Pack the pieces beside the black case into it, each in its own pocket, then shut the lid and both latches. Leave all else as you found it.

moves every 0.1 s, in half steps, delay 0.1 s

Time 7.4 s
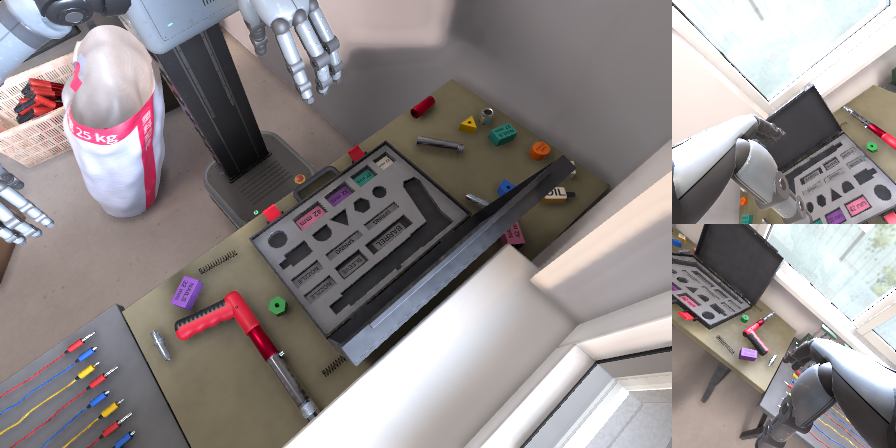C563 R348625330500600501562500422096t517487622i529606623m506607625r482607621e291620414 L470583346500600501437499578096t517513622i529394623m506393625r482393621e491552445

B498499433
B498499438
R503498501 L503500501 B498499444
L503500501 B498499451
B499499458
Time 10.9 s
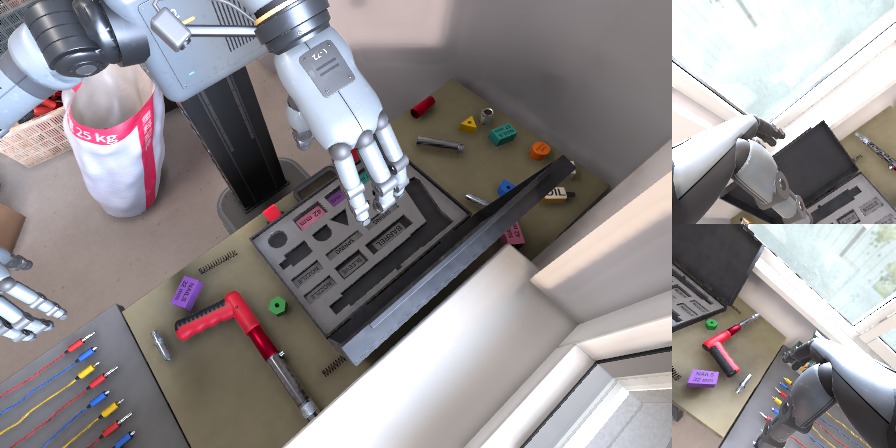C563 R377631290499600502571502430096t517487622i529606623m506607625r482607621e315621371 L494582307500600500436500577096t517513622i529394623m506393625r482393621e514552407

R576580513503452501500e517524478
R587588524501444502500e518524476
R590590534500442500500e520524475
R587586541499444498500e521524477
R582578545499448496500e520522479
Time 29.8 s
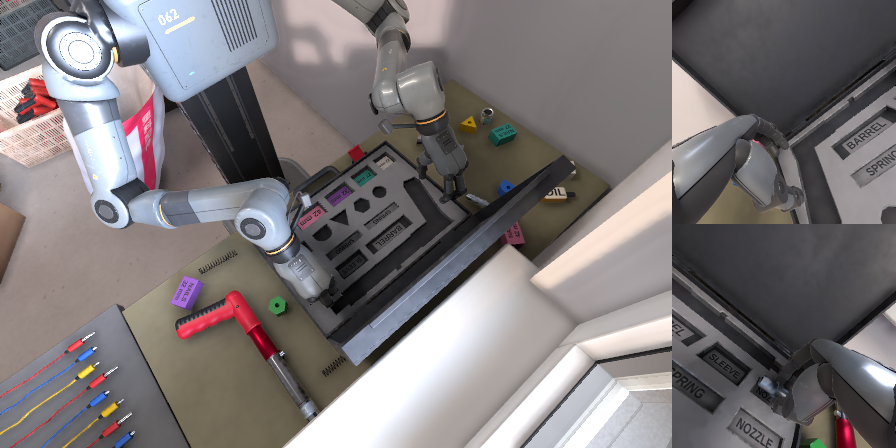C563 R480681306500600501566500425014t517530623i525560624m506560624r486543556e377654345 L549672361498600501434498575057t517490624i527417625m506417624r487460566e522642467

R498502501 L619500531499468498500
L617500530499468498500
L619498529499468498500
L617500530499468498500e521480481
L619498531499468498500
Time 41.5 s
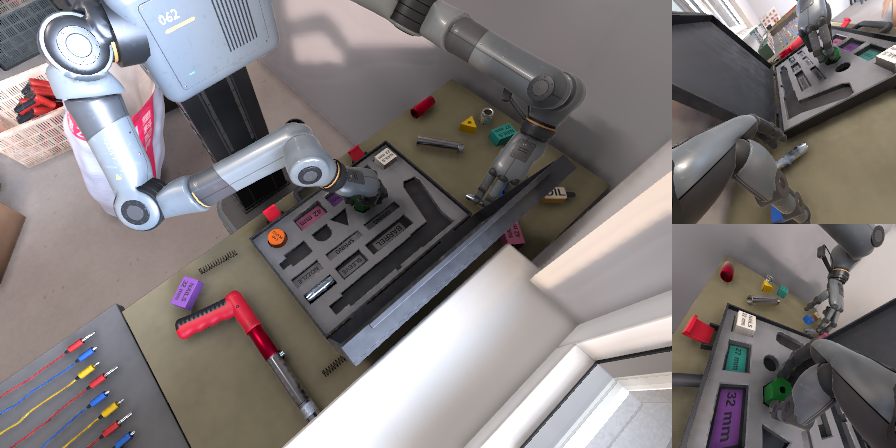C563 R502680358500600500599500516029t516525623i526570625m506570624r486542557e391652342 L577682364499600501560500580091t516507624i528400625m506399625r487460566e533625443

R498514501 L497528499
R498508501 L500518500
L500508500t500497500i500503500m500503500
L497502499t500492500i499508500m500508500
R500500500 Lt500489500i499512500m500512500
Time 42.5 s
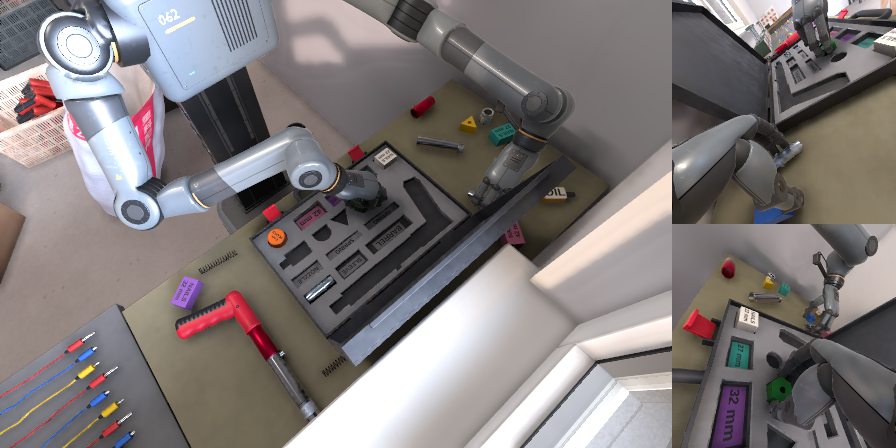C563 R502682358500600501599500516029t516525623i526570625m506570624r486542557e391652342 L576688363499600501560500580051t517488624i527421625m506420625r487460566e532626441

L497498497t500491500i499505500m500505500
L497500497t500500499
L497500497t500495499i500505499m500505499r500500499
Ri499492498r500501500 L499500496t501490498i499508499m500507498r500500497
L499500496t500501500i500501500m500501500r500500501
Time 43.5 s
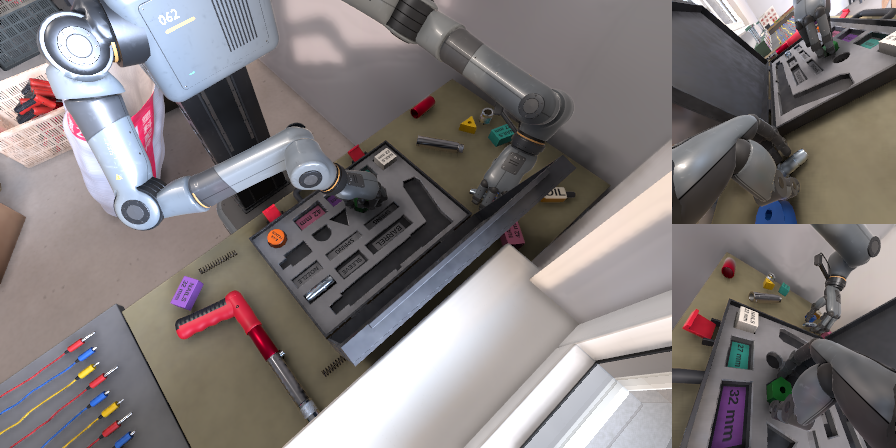C563 R502682358500600501599500516029t516524623i526570625m506570624r486543557e391652342 L575687362499600501560500580032t517478624i526429624m506429625r487460567e532627441

L499500496
L499500496
L497500497
L497500497
Lt500496500i500502500m500503500
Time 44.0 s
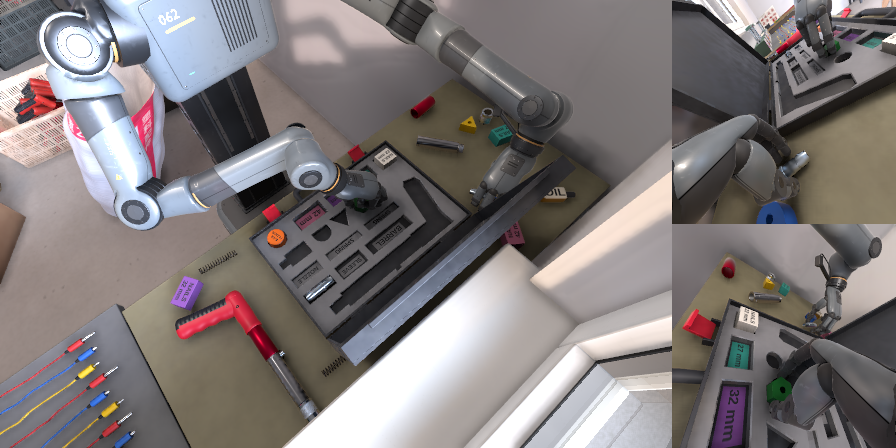C563 R502682358500600501599500516029t516524623i526570625m506570624r486543557e391652342 L574688361499600501560500580032t517478624i526429625m506429625r487460567e532627440

L499500498t500494500i500505500m500505500
L499502498t500494500m500506500
L500504500t500495500i500505500m500506500
Lt500495500i500505500m500506500
L498506501t500494500i500505500m500506500
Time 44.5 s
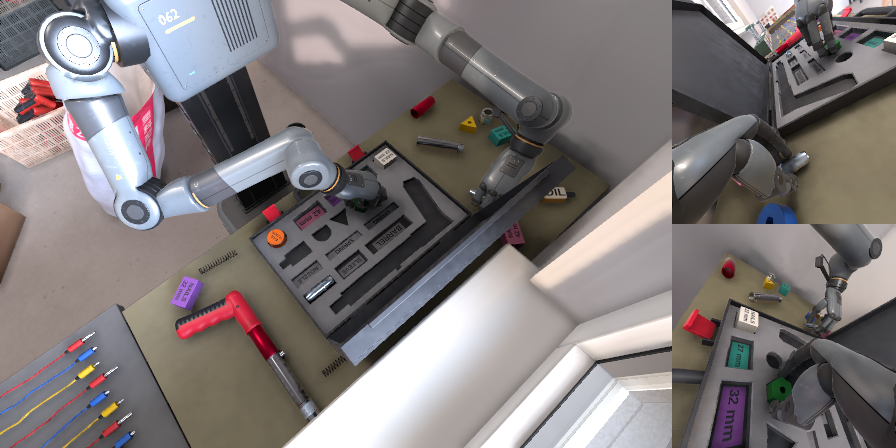C563 R502682358500600501599500516029t516525623i526570625m506570624r486543557e391652342 L574688360499600501560500580020t517472624i525435625m506436625r487460567e532627440

Lt500498499i500505500m500501499
Li500505500m500500499
Li500505500
Lt500493498i500501499m500503499
Lt501487497i500502498m500506498r500500497
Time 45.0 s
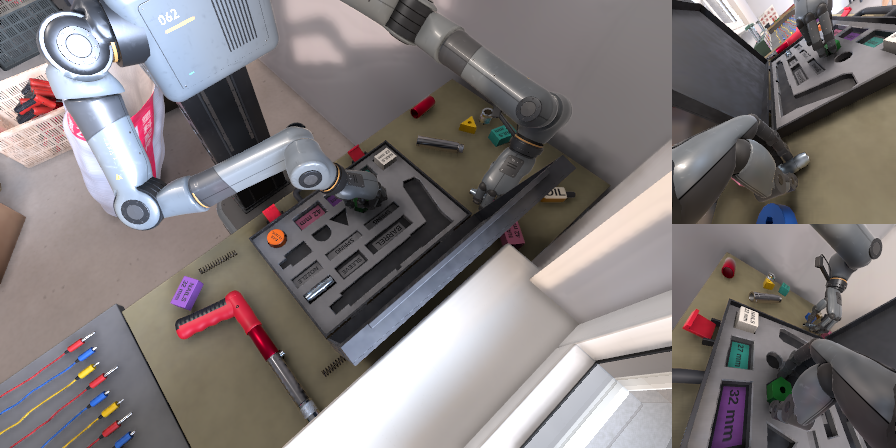C563 R502682358500600501599500516029t516525623i526570625m506570624r486543557e391652342 L574688360499600501560499580016t517472624i525441625m506438625r487460567e532627440

Rt501509499i500494499m500495499 Lt502482496i500505498m500508498
Rt500503500i500498500m500498500 L500498500m500507497r500500497
Rt500499500i500501500m500501500 L498490501i499507498m500508497r500500497
R500498500i500501500m500501500 L500478500r500500497
R498496501t500499500i500502500m500502500 L499466503t501490497i500505498m500507497r500500497
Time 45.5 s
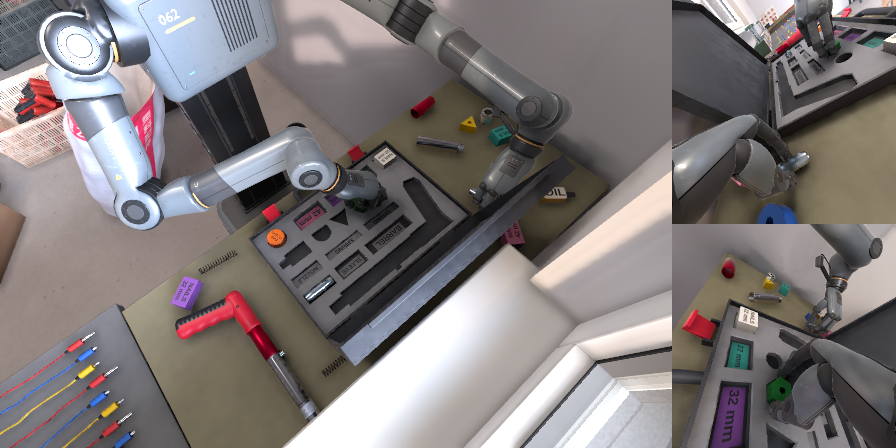C563 R502682358500600501599500516032t516523624i526571625m506571624r486543557e391652342 L574687360499600501560499580013t517469624i525440625m506438625r487460562e532626441

R500492500t500498500i500503500m500503500 L493446509498496501500r500500497
R500486500t500497500 L481434518500490500500t501488497i500506498e512492560
R500478500i500502500r500499501 L456446526500482500500t502486496m500508497r500499498
R497472499t501498500m500501500r500499505 L426468525500474500500t502485496i499507498r500499498
R489464489500498500500t501494500i501506500m500506500r500497506 L400484507500468500500
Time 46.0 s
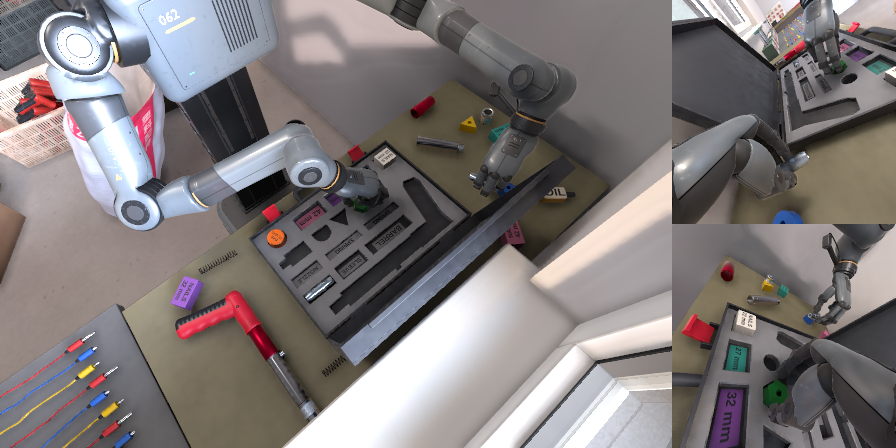C563 R502678358500600501599500516038t516520623i526574625m506574624r486543557e392651341 L567673364500600501551499586014t517469624i525440624m506438625r487459558e533627459

R480458476500496500500r500498507 L382494484499464503500r500499499
R461472451500492500500t500495500r500499505 L377498464499460503500
R448488432500486500500 L381500452500460500500
R436496418500482500500r500500502 L382498445500460500500
R430498409500482500500 L387498441499458503500
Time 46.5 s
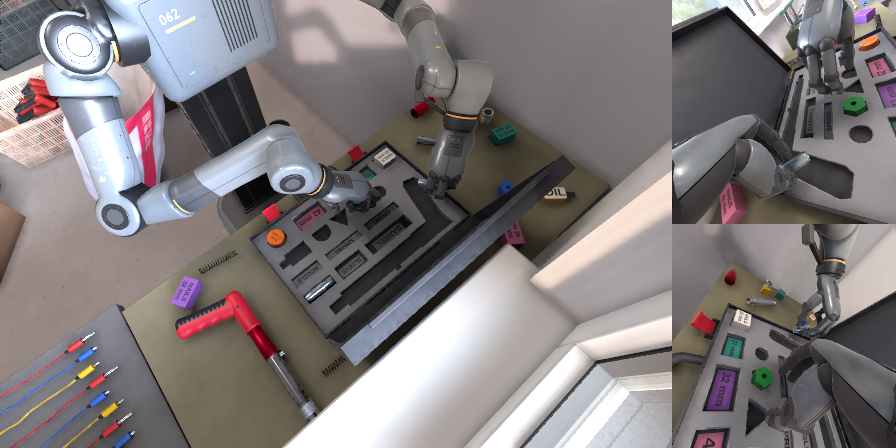C563 R493672346500600500597500524050t517514624i527580625m506580624r487540566e381646334 L536672357500600501518499598013t517469624i525440624m506438625r487458557e527635466

R429500405500480500500 L390498438498458501500
R426500404501480502500 L392500437500460500500
R426500404501480502500e451470485 L395500434500460500500
R426500404500480500500 L396500431500458500500
R426500404500480500500 L395500429500458500500
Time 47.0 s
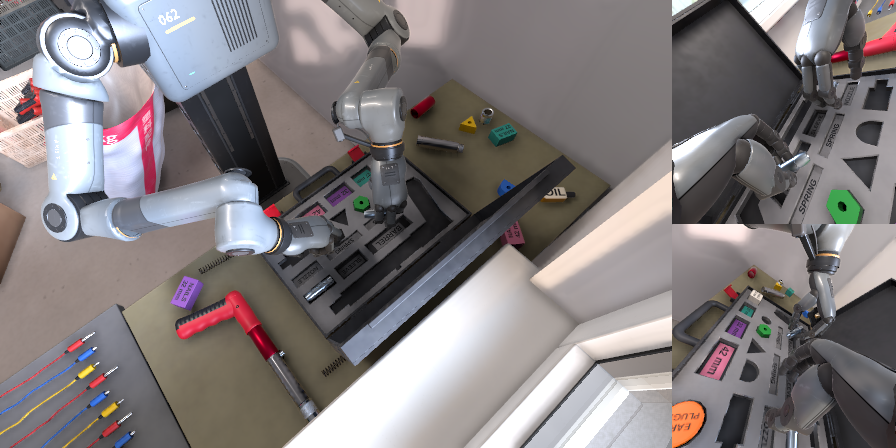C563 R473672320500600500591499542050t517513624i527580625m506580624r487540567e366637329 L506672340499600501479499598013t517469624i525440624m506438625r487458557e516648446

R428498403501480502500 L397498428499460498500
R427500406501480502500 L399498428499460498500
R430500409500482500500 L404500430500460500500e434492397
R436502418498484501500 L419506439500468500500e462474412
R445506429499486503500 L437514454500476500500e480466431
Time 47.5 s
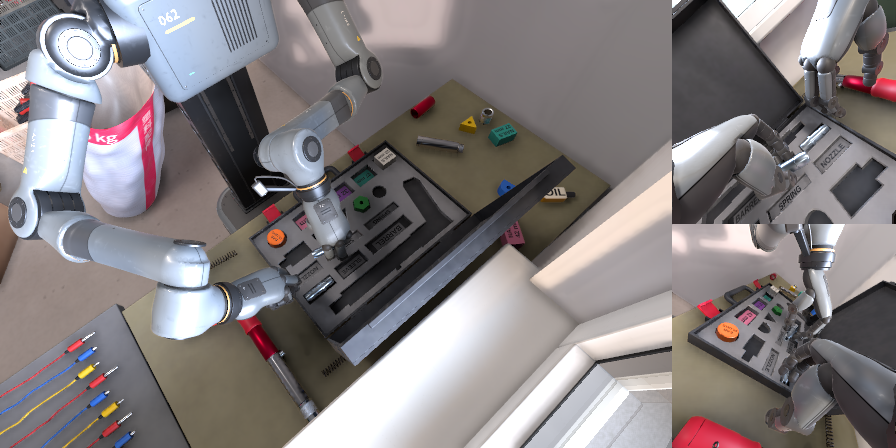C563 R453672294501600501582499558050t517513624i527580625m506580624r487540567e361629325 L478672320500600501445499583013t517469624i525440624m506438625r487458557e500648418

R464510452501490502500 L464528473498484501500e487480462
R480512471500494500500 L483536485498492501500
R491510488498496501500 L496532495m500509496r500499499
R497504497 L498522501
R501502502 L501512502
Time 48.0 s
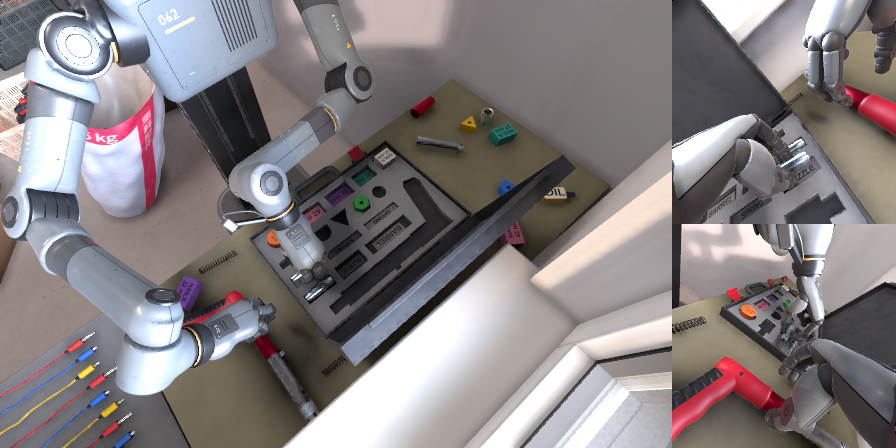C563 R446674284501600501577499564050t517513624i527580625m506580624r487540567e363628324 L471680315500600501436499577013t517469624i525440624m506438625r486457557e497646414

L503506501
hold
hold
hold
R496510506
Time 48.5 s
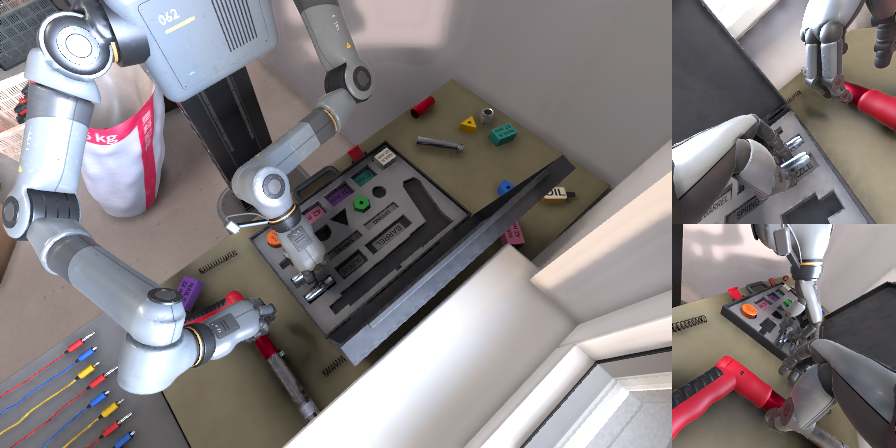C563 R446674285500600500577500564050t517513624i527580625m506580624r487540567e363628324 L472681315500600501436499577013t517469624i525440624m506438625r486457556e497646414

R494524511
R494534511500502500500
R496536506t500503500i500497500m500497500
R499532503t500505500i500495500m500495500
R500524500t500505500i500495500m500495500
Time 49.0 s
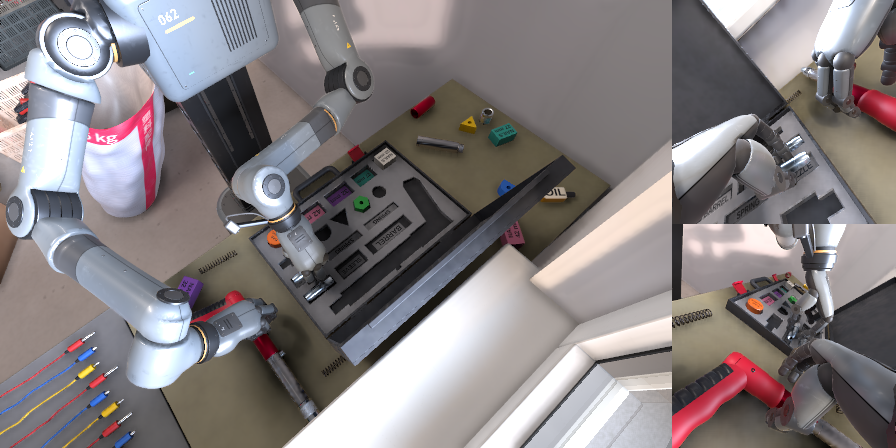C563 R445683287500600501578499563045t517516624i526578625m506577624r487540567e362631326 L472681315500600501436499577013t517469624i525440624m506438625r486457556e497646414

R500514500t500504500i500495500m500495500
R498508501t500504500i499495500m500495500
Rt500504500i499495500m500495500
R500502500t500504500i499495500m500495500
R500502500t500504500i500499500m500495500
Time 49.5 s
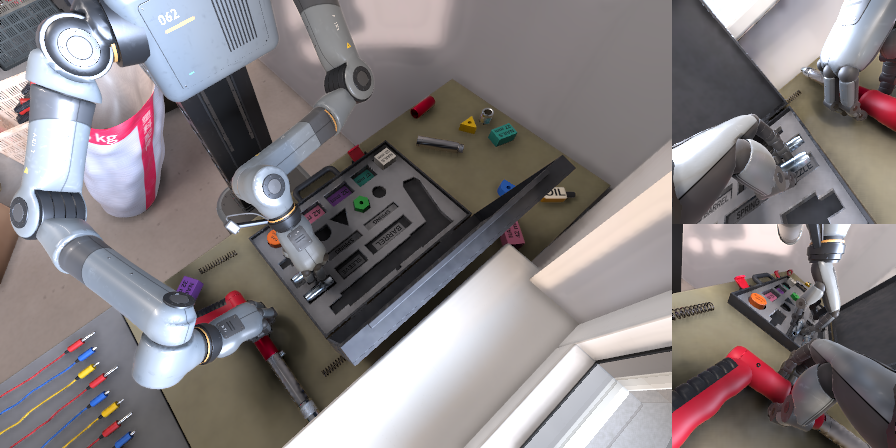C563 R445685287500600501578499563032t517521624i526571625m506570624r487540567e362632327 L472681315500600501436499577013t517469624i525440624m506438625r486457556e497646414

R500502500t500499500m500495500
Rt501509498i499493498m500496498r500500499
Rt502520495i499488497m500492497r500500497
Rt503529491i499484496m500488495
Rr500500497
Ri499484496m500487495r500500497 L498500501500498500500
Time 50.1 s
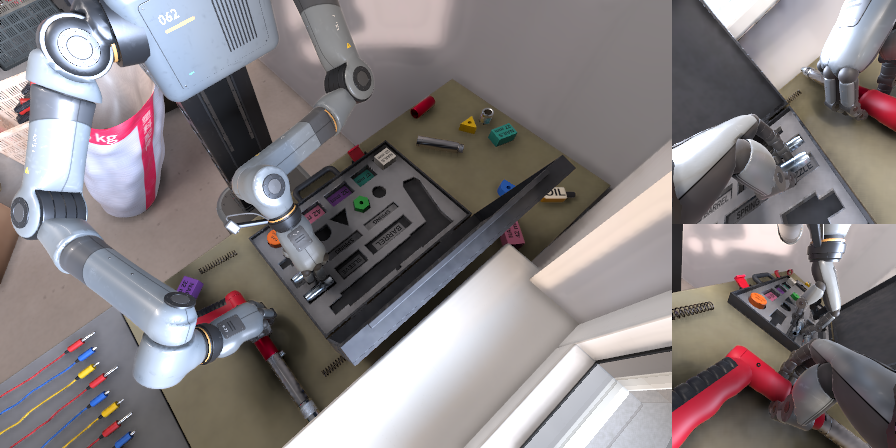C563 R445685287500600501578499563028t517524623i526570625m506568624r487540564e362632327 L472681315500600501436499577013t517469624i525440624m506438625r486457556e497646414

Rr500500497 L498502501500492500500
Rr500500497 L498504501500488500500
L498506501500490500500
Rr500501497 L498508501
L500508500
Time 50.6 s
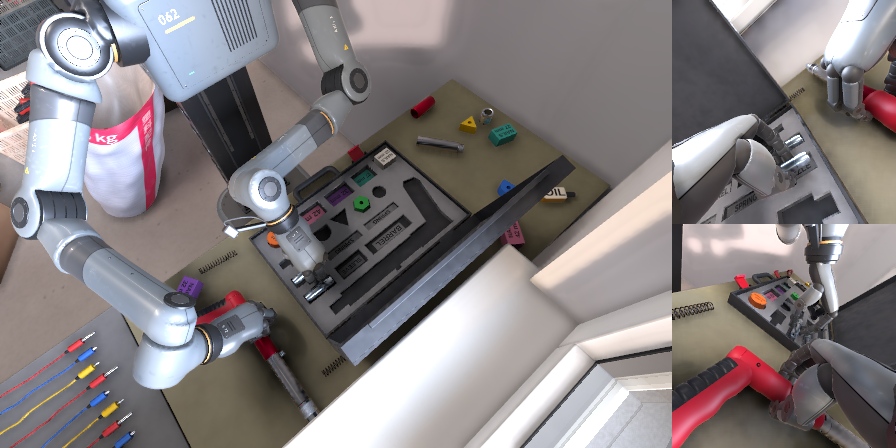C563 R445685287500600501578499563028t517524623i526570625m506568624r487541559e362632327 L471683315500600501431499573013t517469624i525440624m506438625r486457556e495647413

L500506500
Rr500501499 L500504500
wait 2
Lt501493498i500503499m500505498
L500502500t500501500i500501500m500501500
R500494500 L500500500i500499500m500499500
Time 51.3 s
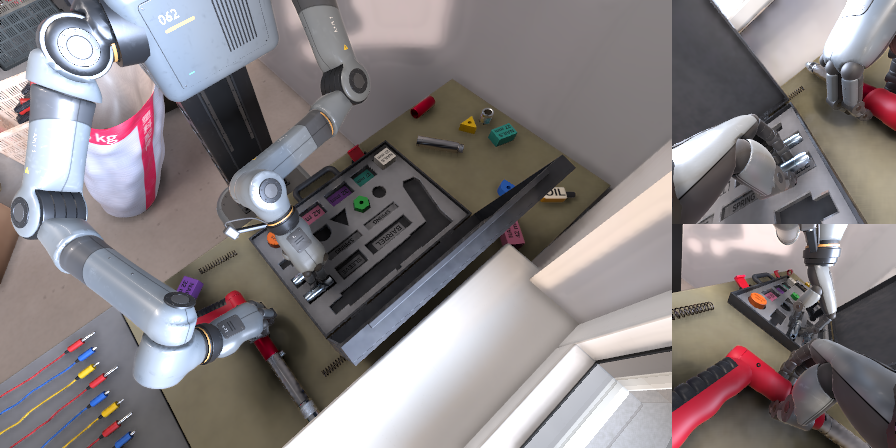C563 R445685287500600501578499563028t517524623i526570625m506567624r487542557e362632327 L471683315500600501431499573015t517470624i525440625m506438625r486457556e495647413

R500486500 L501498502t500501500i500498500m500498500
R500478500 L499494503t500502500i500498500m500498500
R500468500 L499486503t500503500i500497500m500498500
R496450501 L501476502t500504500i500495500m500496500r500501504
R490430502498504501500 L499464498t500501500i500497500m500499500r500501505
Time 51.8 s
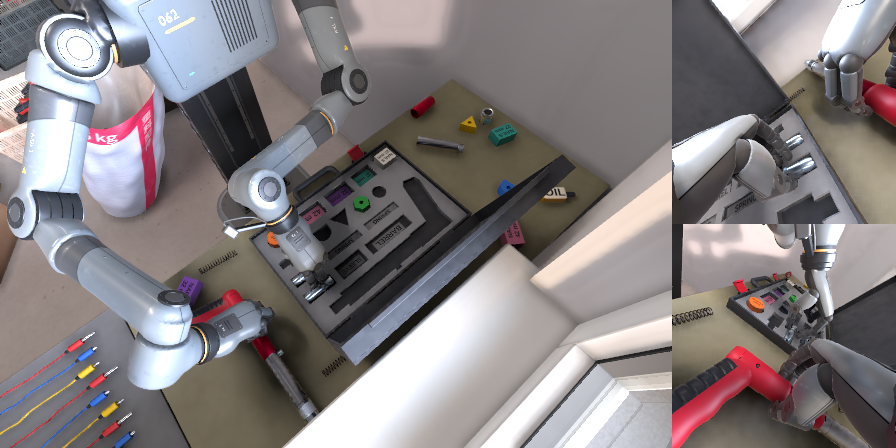C563 R444679287501600501578499563028t517523623i526569625m506567624r487542557e361630326 L471681315500600501431499573022t516473624i525435625m506434625r486458557e495647413

R470426505498510501500 L493440488500498500500t500505500i501493500m500494500r500501505
R453434512500516500500 L487418471500496500500t500508500i501491500m500492500r500501505e499456449
R446452532500524500500 L479414440500492500500r500501505e493428421
R456472553500528500500 L481426424500488500500r500501504e488410414
R496486568501530502500 L522450457500486500500e522424453
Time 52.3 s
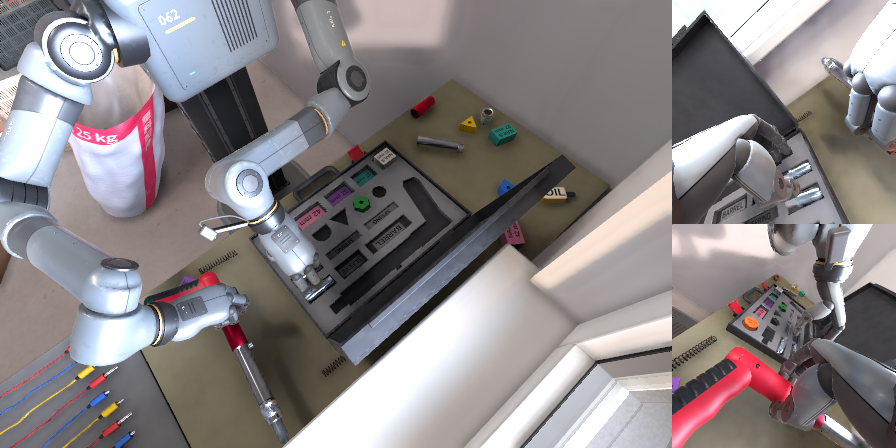C563 R433666293501600500588499548028t517523623i526569625m506567624r487542557e343625332 L468662303500600501427499568039t516481624i526425625m506426625r487459566e493632398

R537492574501530502500 L574474508498486501500e572450502
R564494572498530501500 L602492553498484501500e601470540
R575496567498530501500 L605498582498484501500e596496566
R576496558500530500500 L596500593500486500500e579518581
R574496553500532500500 L586500595502486499500e566522588
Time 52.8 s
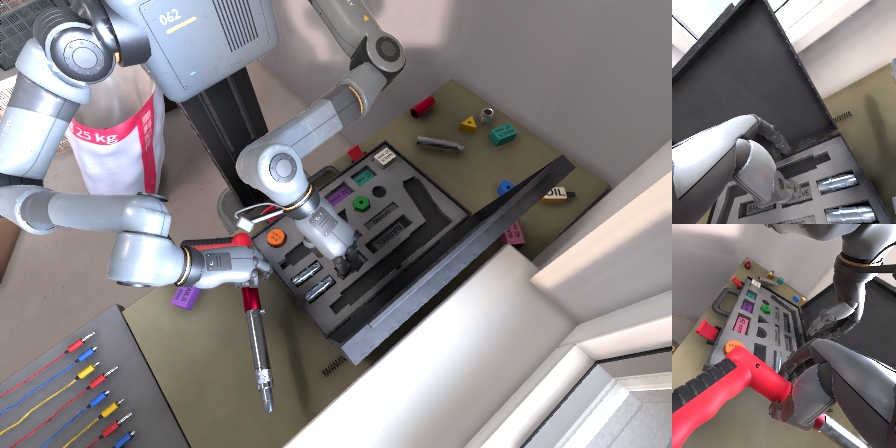C563 R449665311500600500598500521028t517523623i526569625m506567624r487542557e343628335 L492658316500600500418500557040t516482624i526425625m506425625r487460566e515627409

R573496551500532500500 L586500595502486499500e557520592
R577494549500530500500 L588502594500488500500e552514596
R583494549500530500500 L590502598500488500500e546508602
R585494547500532500500 L588500599502488499500e539504605
R581496544500532500500 L588500599502488499500e533496607
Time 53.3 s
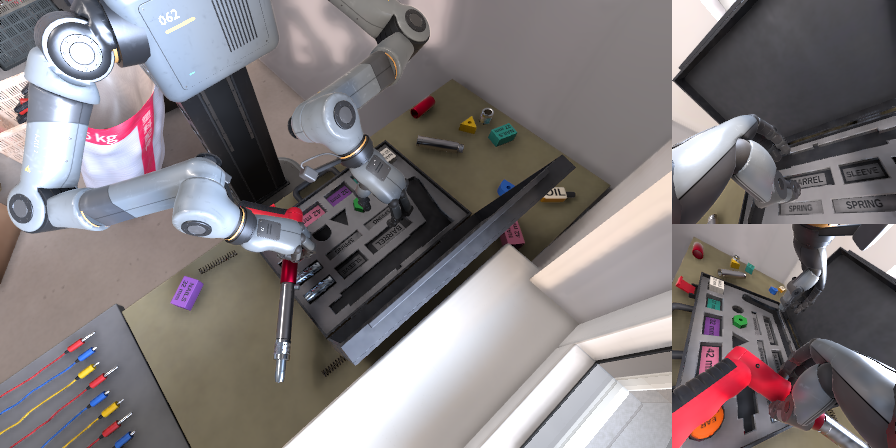C563 R470665324500600501600500491028t517523623i526569625m506567624r487542557e359638333 L515658342500600500412500547040t516482624i526425625m506425625r487460566e529630436

R580496540498532501500 L585500598502490499500e528488609
R584496538498532501500 L585500598502490499500e520480612
R587496537500530500500 L585500598500490500500e513472615
R586496533500530500500 L584500596500490500500
R587496531500530500500 L584498596502490499500e493470608
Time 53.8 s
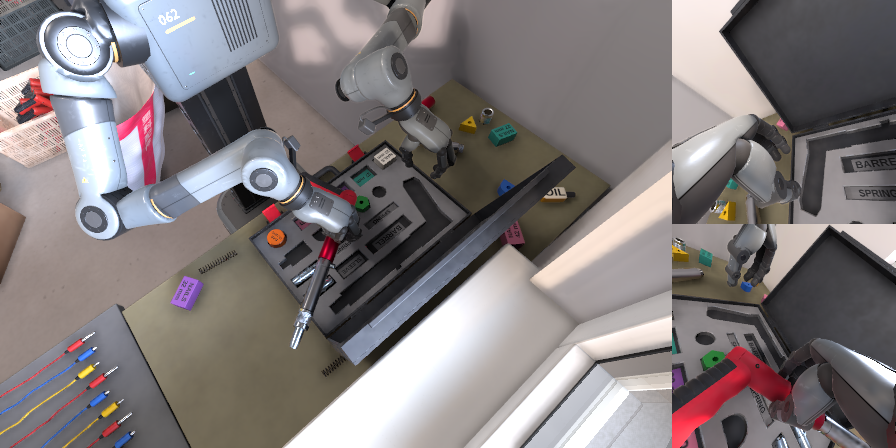C563 R494665334500600501593500462028t517523623i526569625m506567624r487542557e385646335 L539659369499600500408500538040t516482624i526425625m506425625r487460566e534624467

R587494526500532500500 L585498598502492499500
R588494522500532500500 L583500597500492500500
R590496516500530500500 L583500599499492498500
R590496510500530500500 L583500599499492498500
R585496499500530500500e591460514 L583498597500494500500e471428574
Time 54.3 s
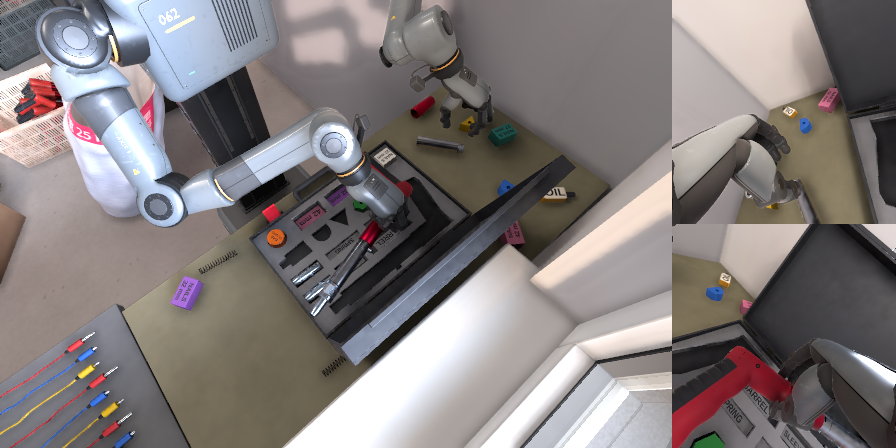C563 R519665340500600501578500437028t517523623i526569625m506567624r487542557e413644342 L563659395500600500405500531040t516482624i526425625m506425625r487460566e528609494

R579498489500528500500e580442497 L582498595502494499500
R560506479500522500500e559446492 L575498587
R539516474500516500500e537468501 L565500578499496498500
R519526482500510500500e516490507 L546498557499496498500
R505530490 L527498537
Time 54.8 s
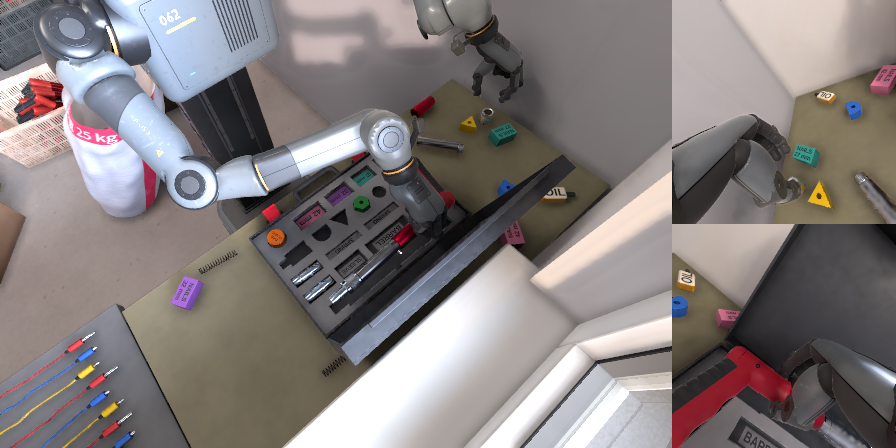C563 R533670336500600500565500424028t517523623i526569625m506567624r487542557e427634342 L581659417500600499404500528040t516482624i526425625m506425625r487460566e520600507

R499524496 L510498515502498499500
R497514497 L501500504
R497506499
hold
R498496501
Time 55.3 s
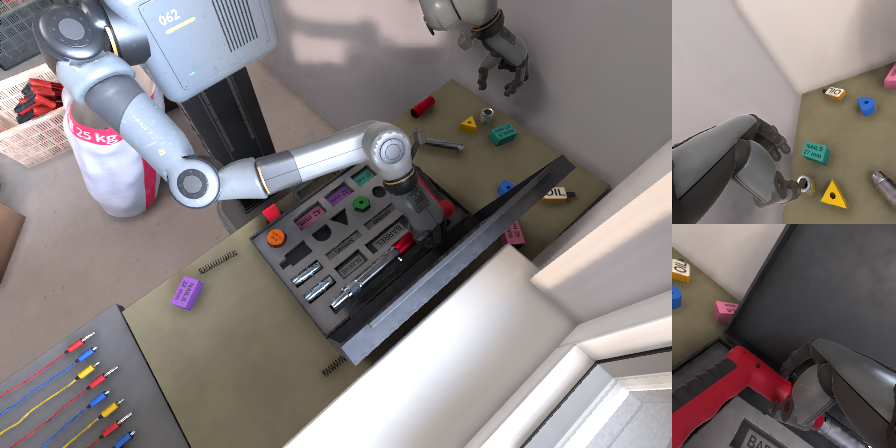C563 R533674335500600500565500424028t517523623i526569625m506567624r487542557e426635343 L583659419500600500404500527040t516482624i526425625m506425625r487460566e519600507

R498494501503500501500 L498498501
hold
hold
hold
hold
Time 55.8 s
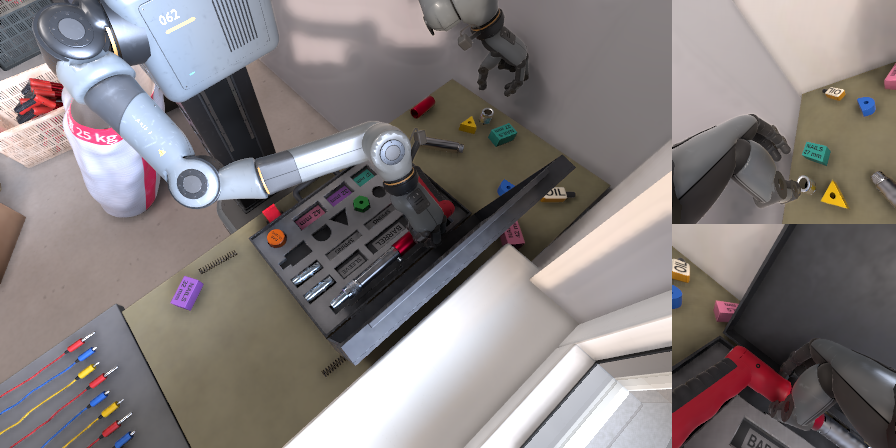C563 R533674335500600501565501424028t517523623i526569625m506567624r487542557e426635343 L583659419500600500404500527040t516482624i526425625m506425625r487460566e519600507

hold
R499494503 L496498501
hold
hold
R498494501
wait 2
Le494538500
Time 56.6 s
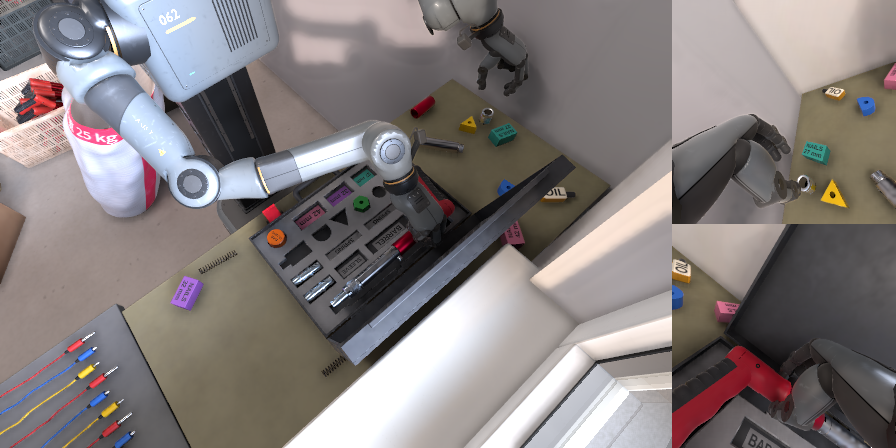C563 R533674335500600501565501424028t517523623i526569625m506567624r487542557e426635343 L583658419500600500404500527040t516482624i526425625m506425625r487460566e519600508

Rt503529491i499485496m500489496r500501499 L499496503e488572496
Le484584491
Le482584486
L500500500e481582478
Le479578474
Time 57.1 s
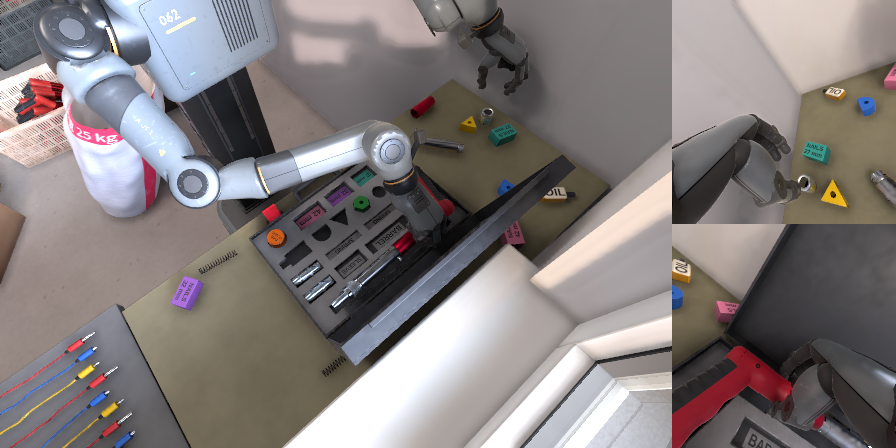C563 R533674335500600501565501424028t517523624i526569625m506567624r486543556e426635343 L583658419500600500404500527040t516482624i526425625m506425625r487460566e515622505

Le479576467
Le477574462
Le474570456
Le476562456
hold
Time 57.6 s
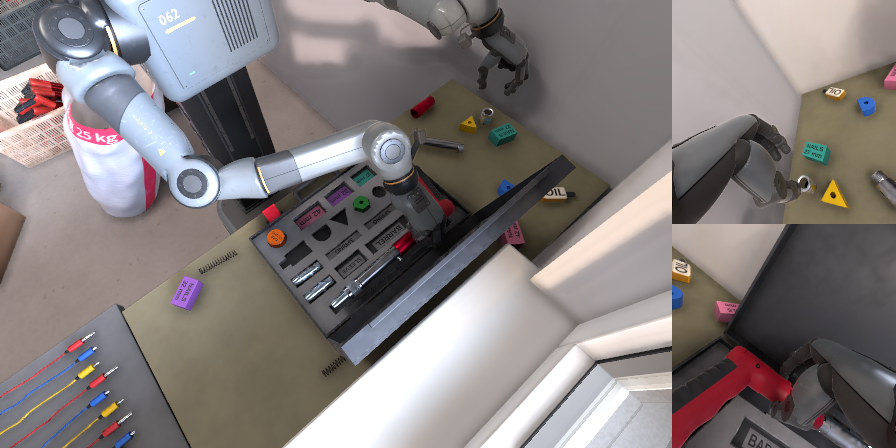C563 R533674335500600501565501424028t517523624i526569625m506567624r486543556e426635343 L583658419500600500404500527040t516482624i526425625m506425625r487460566e508641494

hold
L499498503
hold
hold
R500498500499502503500 L492498497500508500500m500499500
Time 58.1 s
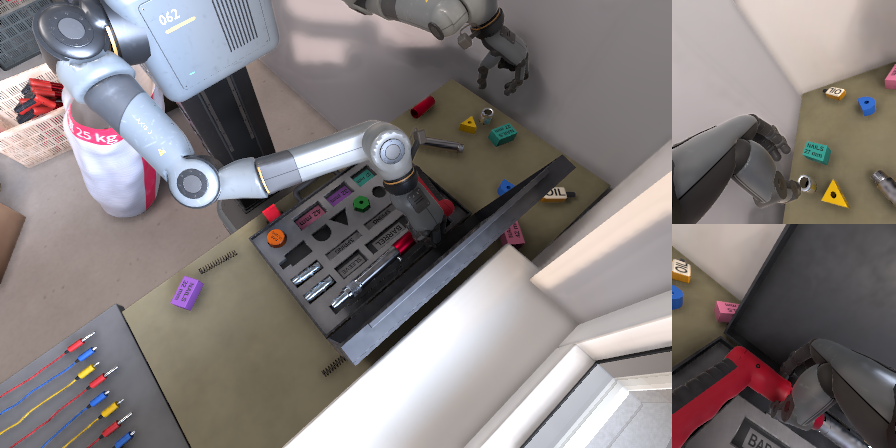C563 R533674335500600501565501424028t517523624i526569625m506567624r486543556e426635343 L583658419500600500404500527040t516482624i526425625m506425625r487460566e508642493

R500502500 L486498492500518500500
R500508500499500503500 L479500489500534500500
R500514500 L469500482500548500500
R498518501 L463498476500558500500
R498520501 L460498475498564501500
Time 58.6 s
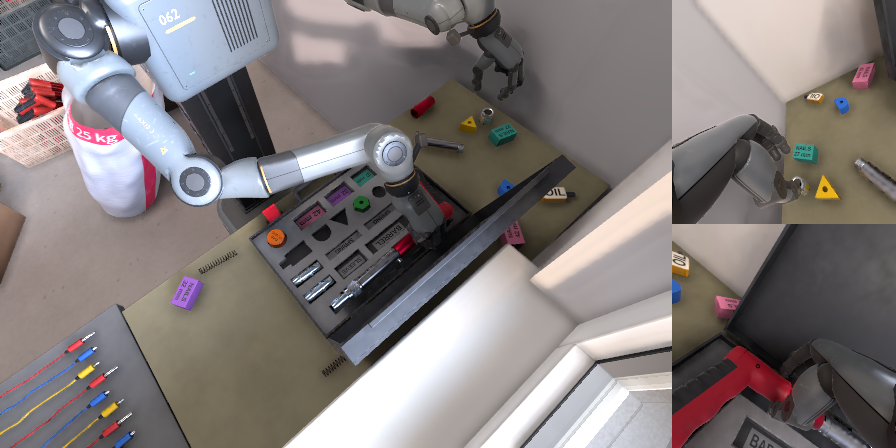C563 R534678335498600499564501423028t517523624i526569625m506567624r486543556e427635344 L577658415500600501416500554041t516482624i526425625m506424625r487460566e506640497

R498518501 L458498475498566501500
R499514503 L458500475500566500500
R498506501 L459504473500566500500e513490499
L459514473499566503500e516494492
L461532472501566502500
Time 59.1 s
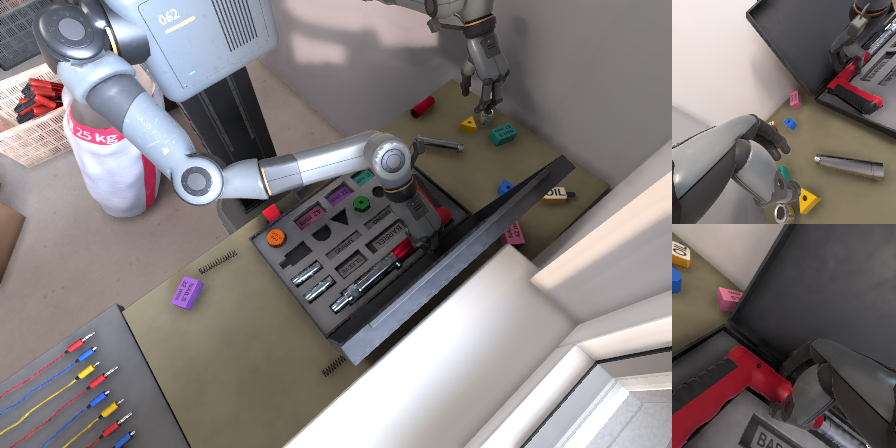C563 R533682335499600499564500423028t516523624i526569625m506567624r486543556e427637345 L566659408500600500464500593041t516482624i526425625m506424625r487460566e509637499

L462550474501566502500
L465558475500562500500
L468558478500556500500
L476542483500540500500
L486526491500524500500
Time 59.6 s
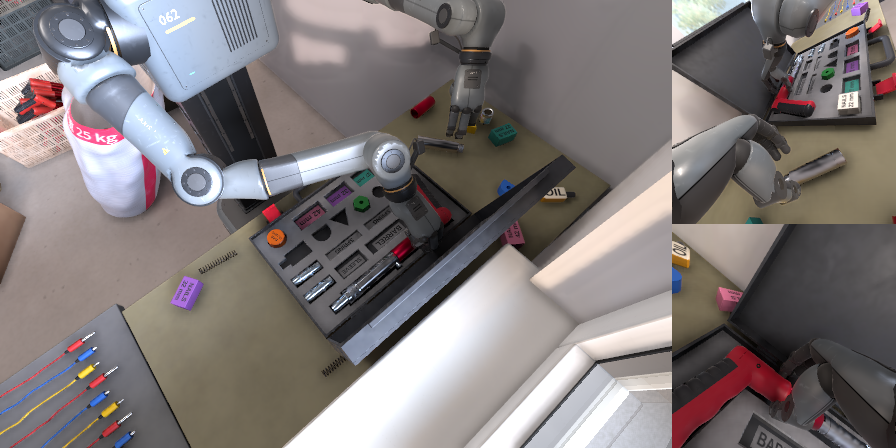C563 R533682335499600499564500423028t516523624i526569625m506567624r486543556e427637345 L557673401499600501520499598041t516482624i526425625m506424625r487460566e513637494

L492514497
hold
L500500500500500500500
L500500500
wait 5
L500500500
hold
hold
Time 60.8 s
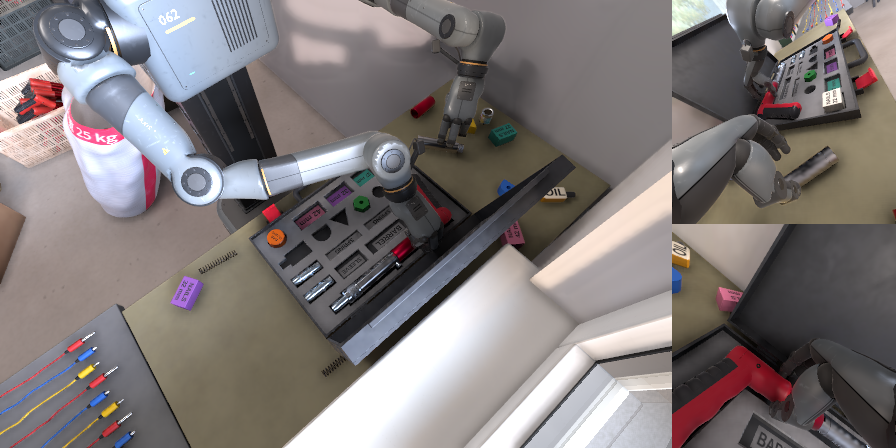C563 R533682335499600499564500423028t516523624i526569625m506567624r486543556e427637345 L555676401499600501527499596041t516482624i526425625m506424625r487460566e513637493

R500502500t503522494i499489497m500492497 L494510502
R500500500t501508498i500496499m500497499 L489524504
R500498500t500499500i500501500m500501500 L489534504
Ri500501500m500502500 L494538500
R500496500500500500500t500499500i500502500m500503500 L497532499
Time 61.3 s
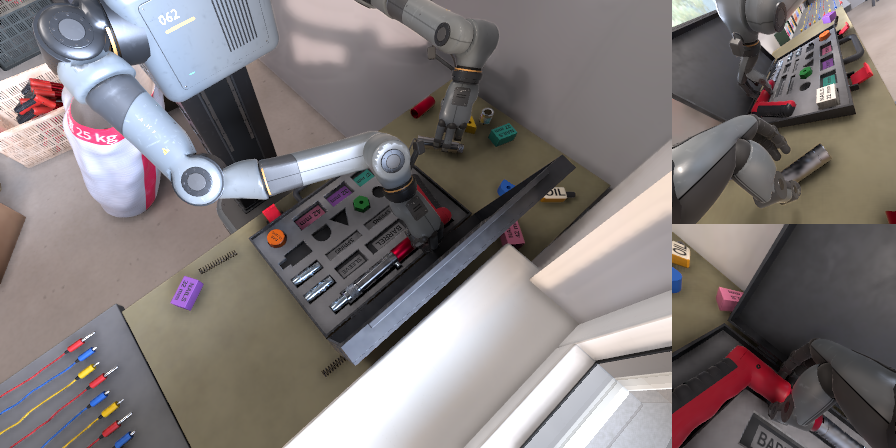C563 R533682335499600499564500423032t517521624i526571625m506568624r486543556e427637345 L554682401499600501527499596041t516482624i526425625m506424625r487460566e511639494

R500496500t500498500i500502500m500503500 L498524501t500496500i500503500m500504500
R500494500t500495500i501505500m500507500r500499502 L499516503t500494500i500505500m500506500
R500488500t500496500m500508500r500499505 L500508500t500494500i500505500m500506500
R500478500t500499500i500502500m500507500r500499505 Lt500494500i500505500m500506500
R496470501t500506500i500496500m500497501r500498508 L500502500t500495500i500505500m500506500
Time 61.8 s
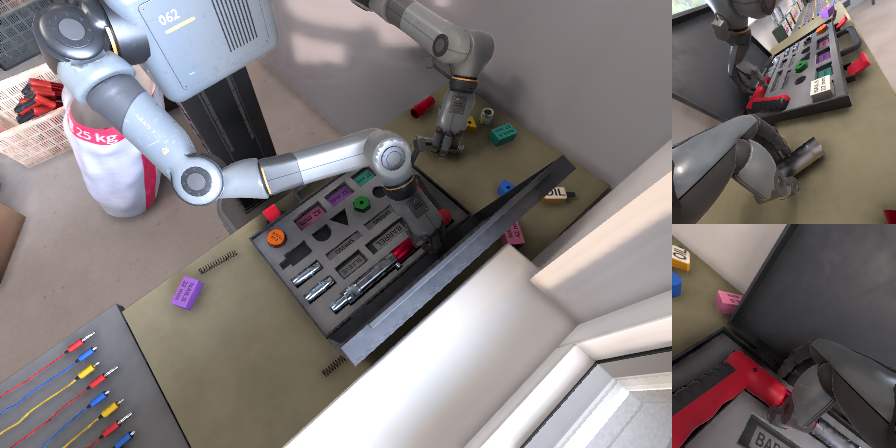C563 R533679335499600499564500423043t517517624i526576625m506576624r487542561e427636345 L553686401499600501527499596028t516475624i526431625m506431625r487460566e510640494

R481460507t500507500i499495500m500496501 Lt500495500i500505500m500506500
R461458509i499495500m500495500e472504477 L500502500t500500499i499505500m500501499
R432474496i500498500m500499500e442516467 Lt501494498i500502499m500503498
R408492478t501507499i500496499m500496499r500500499 Lt501487497i500503499m500505498r500500497
R392500458503498501500t500501500i500498500m500499500r500500501 Lt502483496i500505498m500507498
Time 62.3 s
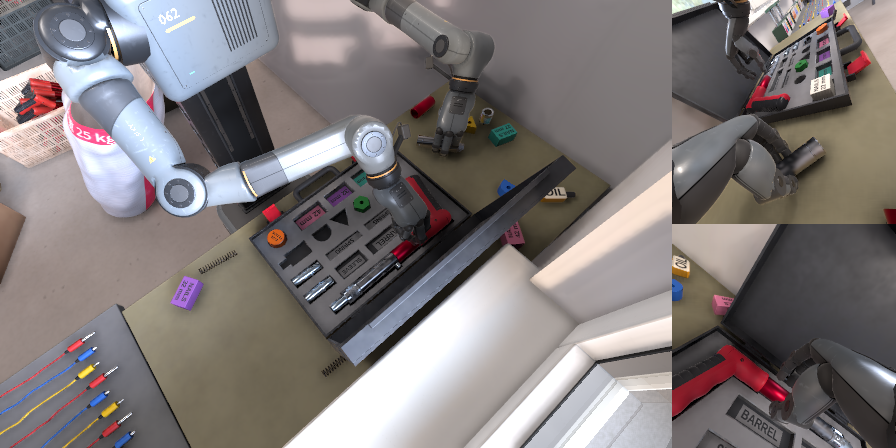C563 R520671334499600499564500423029t517525624i526570625m506571625r487540566e415639338 L554687401499600501527499596023t517474623i525434625m506434625r487460566e510640494

R386500444i500499500m500498500r500500501 Lr500500497
R387500435i500501500e386510467 Li499507498m500508497r500500497
R391502429500498500500e386498471 Lr500500497
R396502425e389492479 Lr500500497
R399500421e394484486
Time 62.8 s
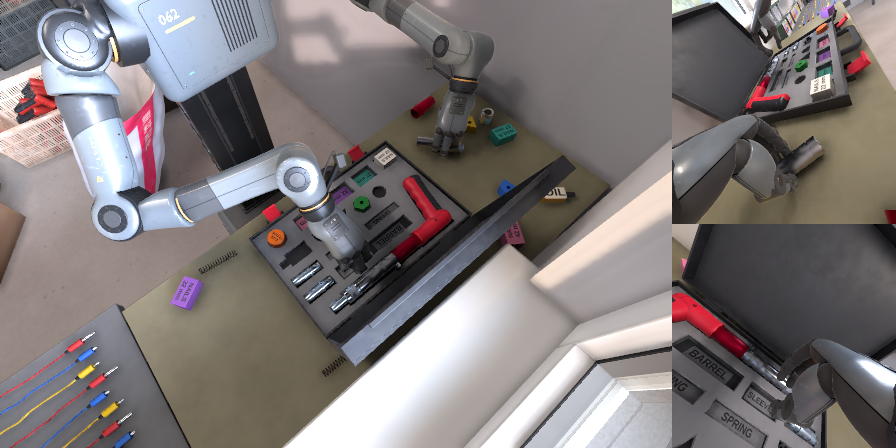C563 R490671316500600500565500424028t517525624i526569624m506569625r487540567e384642331 L553687401499600501527499596022t517473624i525434624m506434625r487460560e510640493

R401498416 Lt501485496r500499497
R405500415501498502500
R410500411
R414500405 Lr500499499
R422500399500500500500
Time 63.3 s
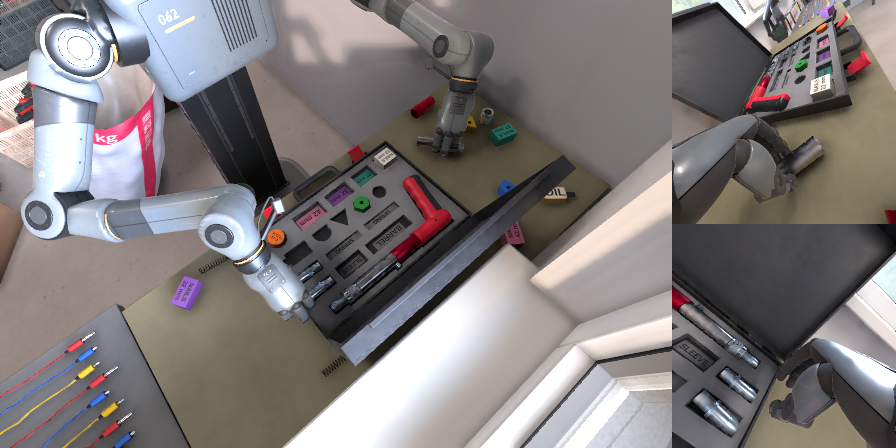C563 R464671292499600500566501425028t517525624i526569624m506569625r487540567e359634329 L553687401499600501527499596022t516473624i525434624m506434625r487458557e510640493

R431498394500498500500e456460491
R451498386e485464482
R475500381
R517508399499500498500
R550516425
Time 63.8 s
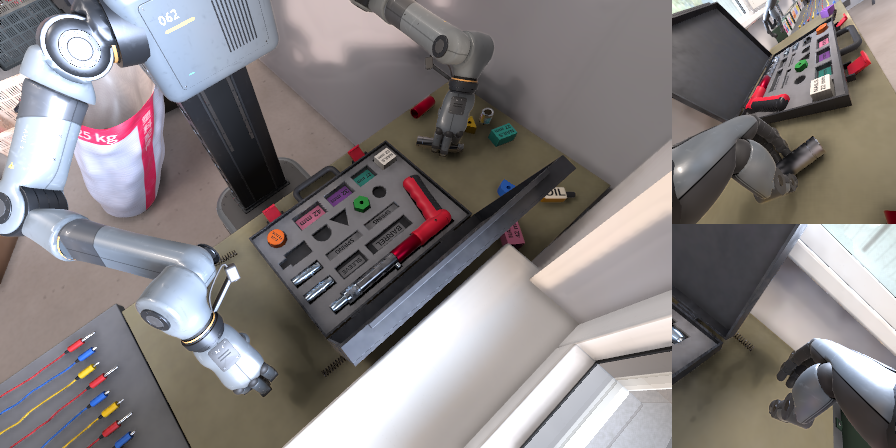C563 R455672262500600501567501426028t517525624i526569624m506569625r487540567e359627325 L553687401499600501527499596022t516473624i525434624m506434625r487458557e510640494

R554520456
R540520482
R520514496
R506506500
hold
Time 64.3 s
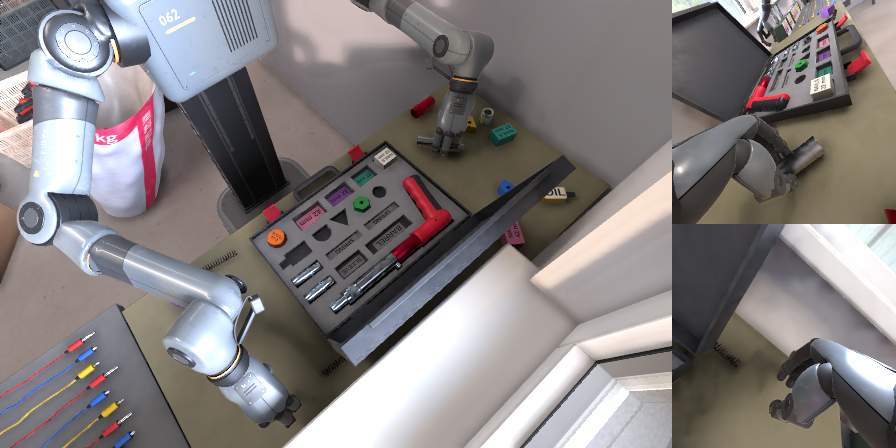C563 R463676256500600501567500426028t517525624i526569624m506569625r487540567e370629322 L553687401499600501527499596022t516473624i525434624m506434625r487458557e510640494

hold
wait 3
R500502500
hold
hold
hold
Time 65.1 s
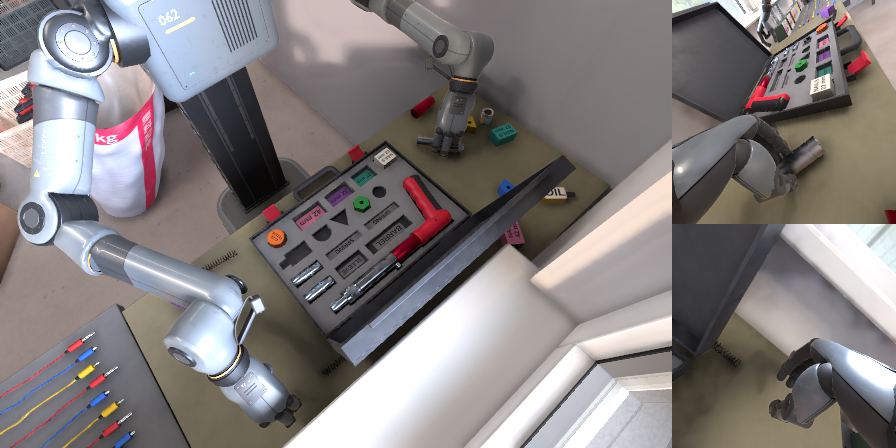C563 R463676256500600500567500426028t517525624i526569624m506569625r487540567e370629323 L553687401499600501527499596022t516473624i525434624m506434625r487458557e510640494

R510502505 L500492500
R524506512 L498484501
R541510523 L500476500
R557514530500502500500 L500468500
R565516535 L495448491500498500500
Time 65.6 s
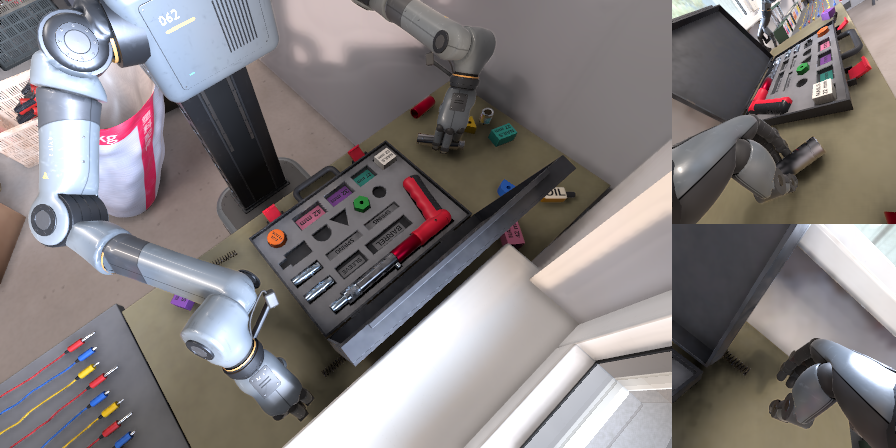C563 R472678260500600501567500426028t517525624i526569624m506569625r487540567e376632323 L553682401499600501527499596022t516473624i525434624m506434625r487458557e511639494

R562514534500502500500 L488434479500492500500
R546510525 L475444458498482501500
R529508514 L460464436500472500500
R513516506 L450482414500464500500e502526461
R503526501 L442492400500458500500e497538443
